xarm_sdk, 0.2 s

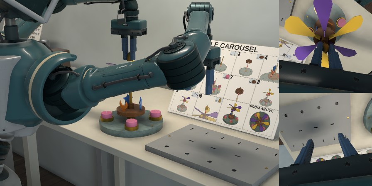R 408 -351 177, 0 0 -100, -10 100 0, 60. L 405 -57 227, 0 0 -100, -35 94 0, 15. Base. Camera -450 -1049 496, 64 71 -29, 74 -67 -1
right.set_servo_cartesian([407.5, -351.2, 176.6, -179.9, 0.2, -174.4])
right.set_gripper_position(461)
left.set_servo_cartesian([404.8, -57.0, 226.6, 179.7, 0.1, -159.4])
left.set_gripper_position(118)
base.move(0.0, 0.0, 0.0)

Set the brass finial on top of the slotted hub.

right.set_servo_cartesian([407.4, -351.0, 176.7, -179.9, 0.2, -174.4])
left.set_servo_cartesian([403.4, -60.6, 225.8, 180.0, 0.0, -159.4])
left.set_gripper_position(0)
base.move(0.0, 0.1, 0.0)
